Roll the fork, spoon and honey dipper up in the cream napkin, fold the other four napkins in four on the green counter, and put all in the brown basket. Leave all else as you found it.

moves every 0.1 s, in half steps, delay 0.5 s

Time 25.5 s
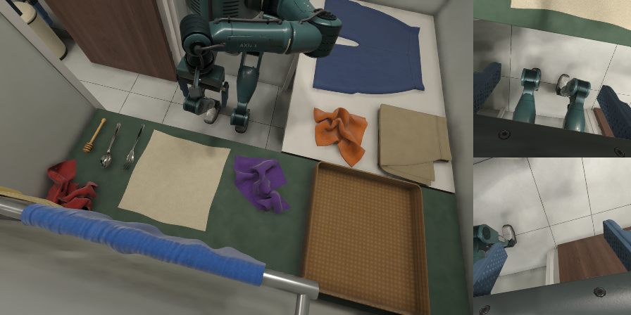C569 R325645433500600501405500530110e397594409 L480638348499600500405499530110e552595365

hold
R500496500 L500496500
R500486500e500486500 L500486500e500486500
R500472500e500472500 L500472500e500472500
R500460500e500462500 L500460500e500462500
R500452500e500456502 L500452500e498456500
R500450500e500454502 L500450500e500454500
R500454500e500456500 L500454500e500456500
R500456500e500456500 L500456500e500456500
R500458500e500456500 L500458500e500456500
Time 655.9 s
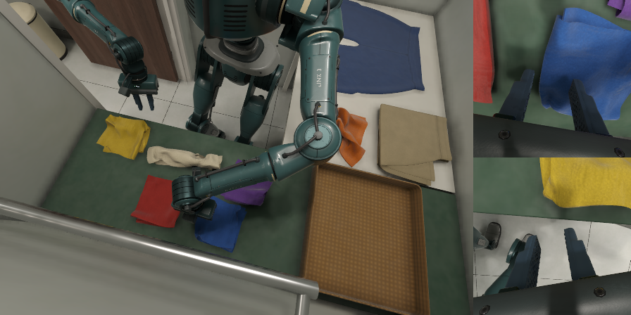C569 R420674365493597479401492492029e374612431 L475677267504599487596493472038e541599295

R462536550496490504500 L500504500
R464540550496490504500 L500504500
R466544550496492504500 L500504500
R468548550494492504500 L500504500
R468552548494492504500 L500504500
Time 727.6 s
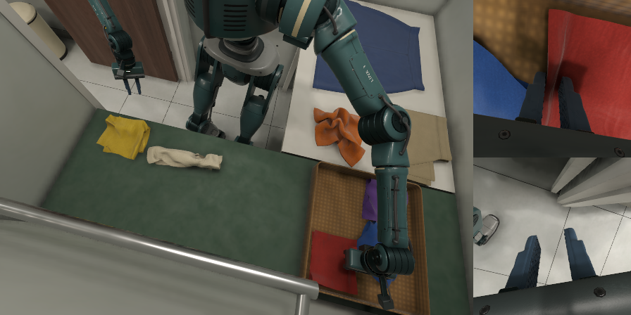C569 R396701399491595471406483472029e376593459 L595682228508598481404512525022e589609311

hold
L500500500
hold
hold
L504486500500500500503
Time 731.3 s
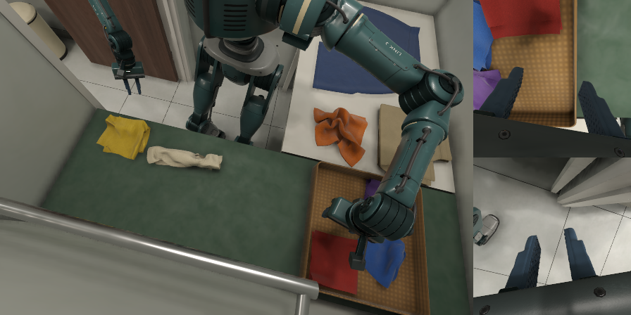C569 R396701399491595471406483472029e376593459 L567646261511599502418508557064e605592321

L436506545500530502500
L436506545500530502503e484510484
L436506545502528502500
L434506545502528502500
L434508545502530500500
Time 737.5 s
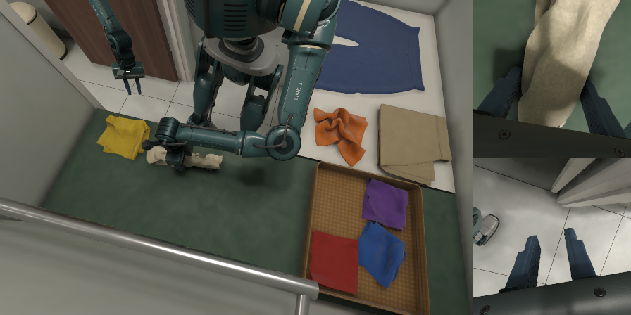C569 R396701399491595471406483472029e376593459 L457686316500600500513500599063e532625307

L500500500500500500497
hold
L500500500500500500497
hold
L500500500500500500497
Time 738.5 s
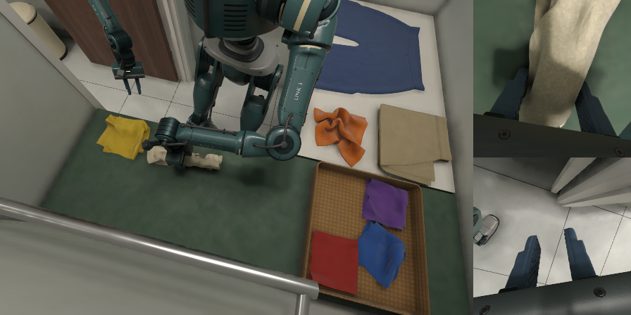C569 R396701399491595471406483472029e376593459 L457686316500600500513500599048e532625307

L500500500500500500497
hold
L500500500500500500497
hold
L500500500500500500497
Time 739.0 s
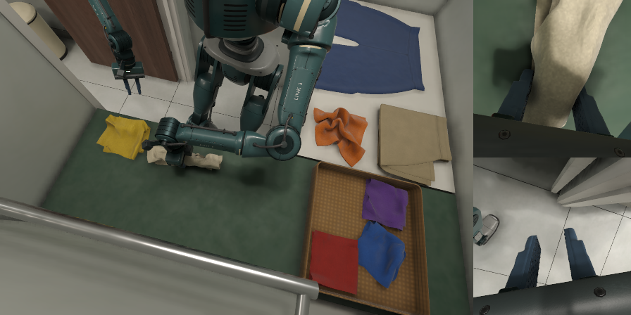C569 R396701399491595471406483472029e376593459 L457686316500600500513500599042e532625307

hold
L500500500500500500497
hold
L500500500500500500497
hold
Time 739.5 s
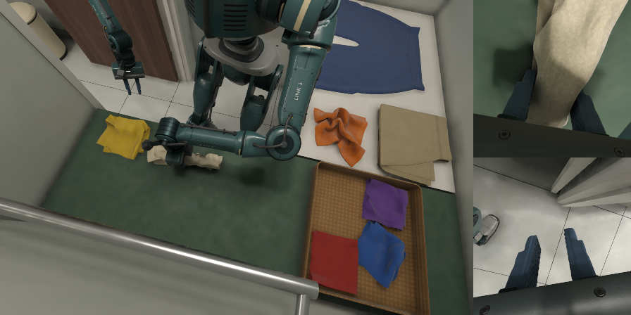C569 R396701399491595471406483472029e376593459 L457686316500600500513500599034e532625307

hold
L500500500500500500497
hold
L500500500500500500497
hold
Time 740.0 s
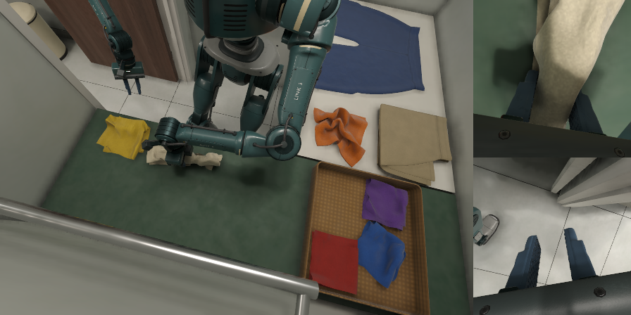C569 R396701399491595471406483472029e376593459 L457686316500600500513500599032e532625307

L500500500500500500497
hold
L500500500500500500497
hold
hold
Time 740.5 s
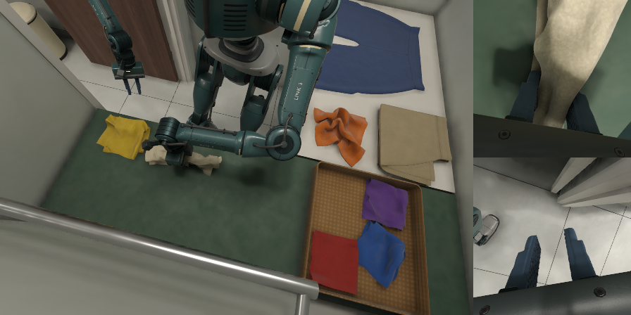C569 R396701399491595471406483472029e376593459 L457686316500600500513500599027e532625307

L500496500
L500492500
L502484500
L502480500
L502480498
L500480498
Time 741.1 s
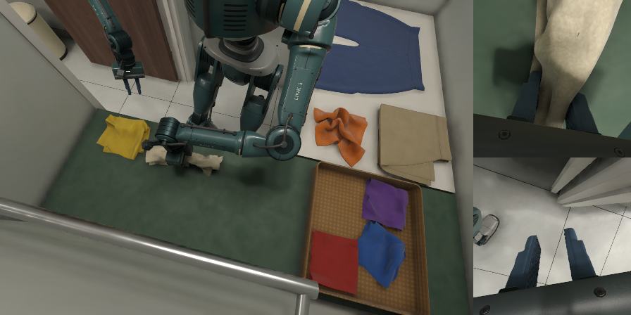C569 R396701399491595471406483472029e376593459 L457686316500600500513500599026e532625307

L500480500
L502480500
L502480500
L500484500
L500488500500502498500
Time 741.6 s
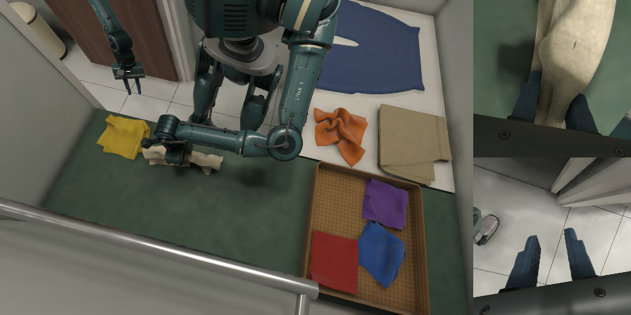C569 R396701399491595471406483472029e376593459 L458682316500600500513500599026e532623305

L500492500
L500494500
hold
hold
hold
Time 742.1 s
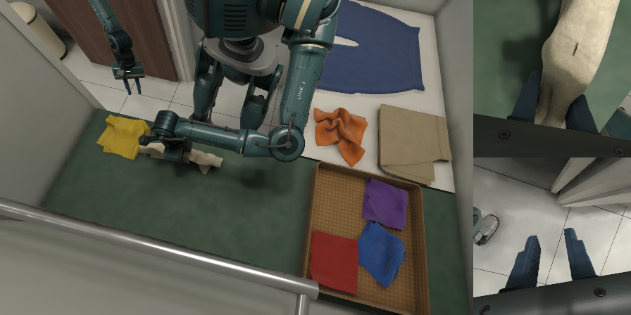C569 R396701399491595471406483472029e376593459 L458677316500600500513500599026e532622305

hold
hold
hold
L508490498500496500500
L516476496500490502500
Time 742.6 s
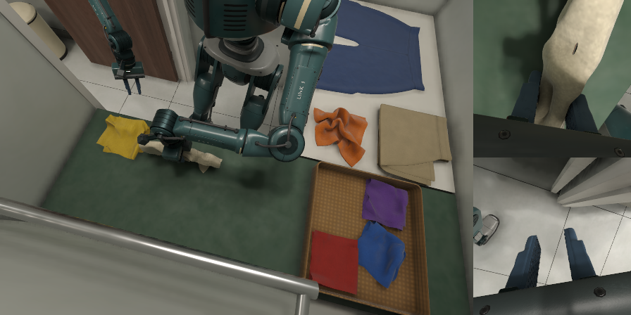C569 R396701399491595471406483472029e376593459 L458676316501600500514500599026e532621304

L526462492500486502500
L532454488502482500500
L536458486502480500500
L538466486500480500500
L538476486500478500500
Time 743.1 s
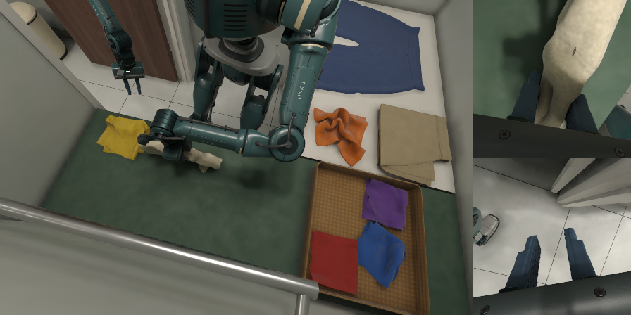C569 R396701399491595471405483472029e376593459 L459675316500600500512500599026e534621304

L536484488500476498497
L536488488500474498500
L538488486500474500500
L538488486500474500500
L538490486500474500500
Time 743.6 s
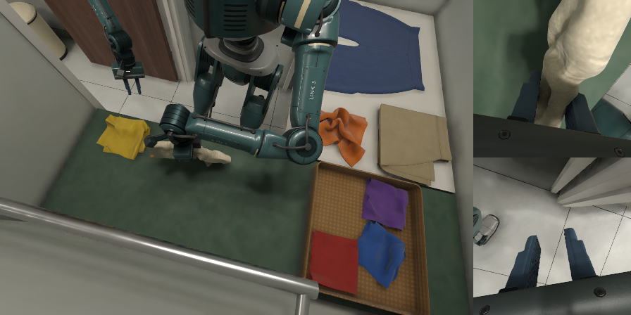C569 R396701399491595471406483472029e376593459 L469665312499600500494500600026e544618301

L538490486500476500500e538488498
L538490484500476500500
L538492484500474498500
L538492486500474498500
L536492486500474500500
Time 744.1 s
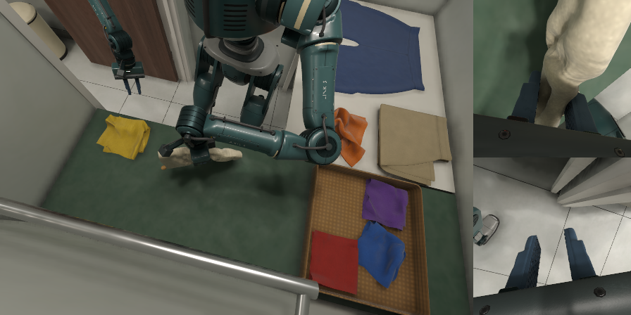C569 R396701399491595471406483472029e376593459 L479661309499600500470500596026e554617301

L538492484500474500500
L538494484502474500500
L538494484502476500500
L540494484500476498500
L540494484500474498500
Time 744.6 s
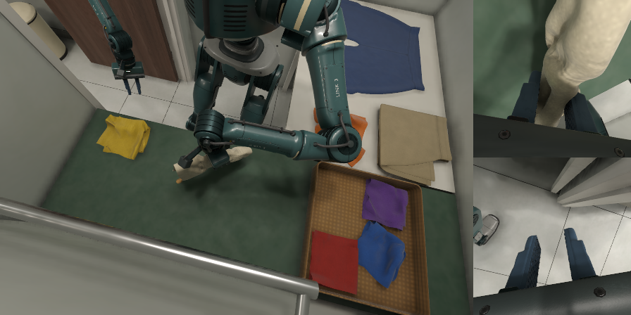C569 R396701399491595471406483472029e376593459 L489659305500600500448500586026e565614302

L540496484500474500500
L538496484500474500500
L538496484500474500500
L540496482500474500500
L540496482500476500500
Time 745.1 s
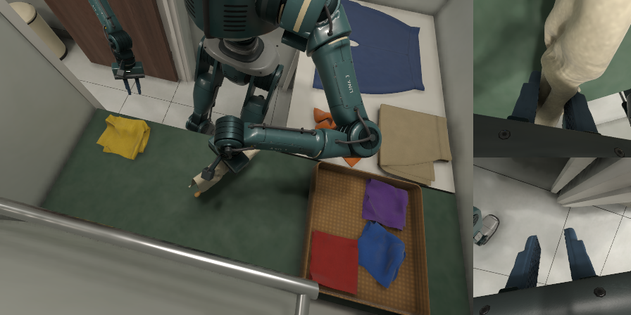C569 R396701399491595471406483472029e376593459 L500657300500600500429500571026e575612304

L540496482500476498500
L540498482500474498500
L540498482500474500500
L536498484500478500500
L532500486500480500500
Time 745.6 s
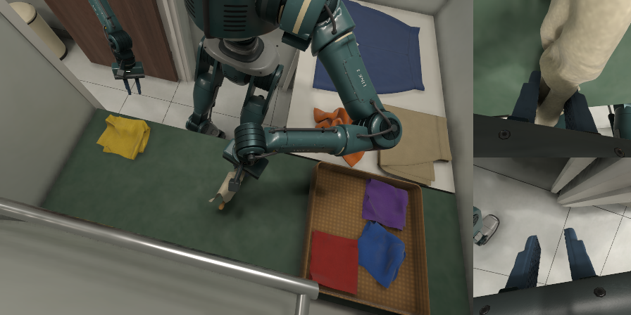C569 R396701399491595471406483472029e376593459 L511656296499600500414499551026e586608308

L522500490500486500500
L516498494500490500500
L508498496
hold
L500500500
